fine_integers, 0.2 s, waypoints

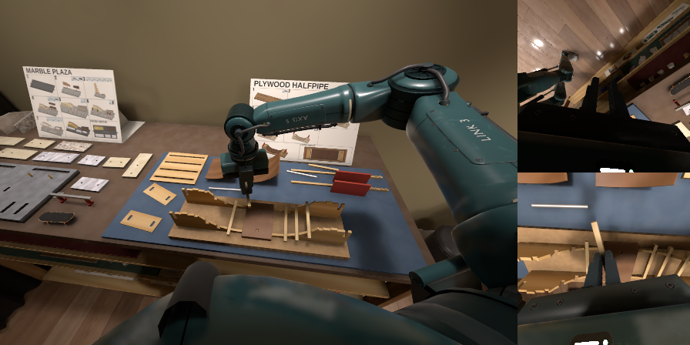R 449 -80 970, 0 -1 -100, -10 -100 1, 7. L 303 444 1013, 0 0 -100, 98 19 0, 18. Base. Head -15 45. Camera 108 -21 1378, 68 -19 -71, -26 -96 0
44851,-7975,96952,31289,-1537,4,669,30300,44390,101253,19991,24234,-69,1800,0,0,0,-2671,7840

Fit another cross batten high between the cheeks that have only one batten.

44116,-2124,96822,31095,-4061,2,0,30254,44383,101273,19988,24228,-77,1800,6,9,1,-2632,7838
